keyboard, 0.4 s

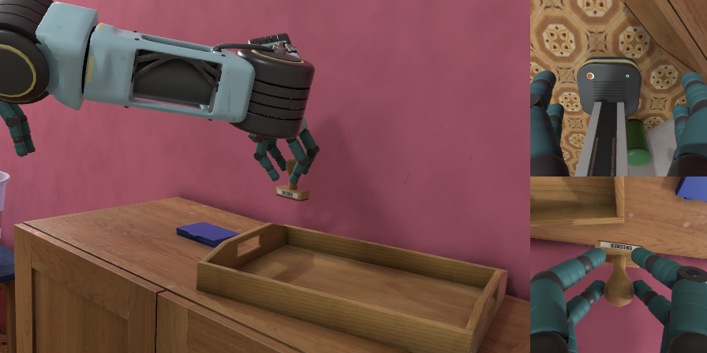R 55 195 1082, 21 92 33, -85 0 53, 23, tips 19 -19 131, 19 19 131, -19 21 131, -19 -21 131. L -450 161 970, 0 100 0, 100 0 5, 112, tips 19 66 131, 19 -66 131, -19 -66 131, -19 66 131. Camera 346, 1 19 98, 100 -6 0

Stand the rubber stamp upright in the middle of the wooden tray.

R> d35 f6 s82 middle 0 -1 1 ring 0 1 0 L> a1
